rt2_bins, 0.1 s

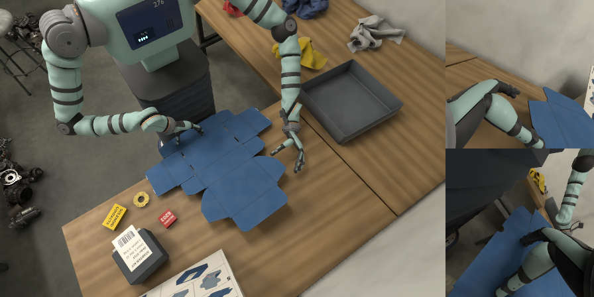R 273 -56 841, 22 1 -97, 8 100 3, 81, tips 13 -11 103, 18 89 104, 4 89 105. L 578 173 891, 29 -93 -25, -95 -30 0, 81, tips 13 10 103, 18 -88 105, 4 -90 105. Base. Camera 791 -159 1710, -41 19 -89, 53 84 -6

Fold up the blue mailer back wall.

0 128 128 128 128 128 128 0 128 128 128 128 128 128 128 128 128 128 128 128 128 128 128 0 128 128 128 128 128 128 128 128 128 128 128 128
